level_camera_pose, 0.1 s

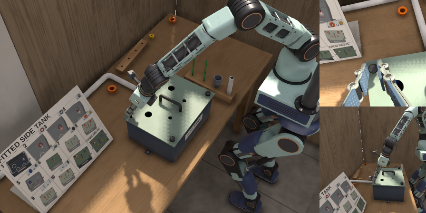R -123 1128 899, -38 90 21, 48 0 88, 20. Base. Camera 1324, -1 78 63, 100 1 0
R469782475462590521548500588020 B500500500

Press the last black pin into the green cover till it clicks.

R469785475462590521548500588000
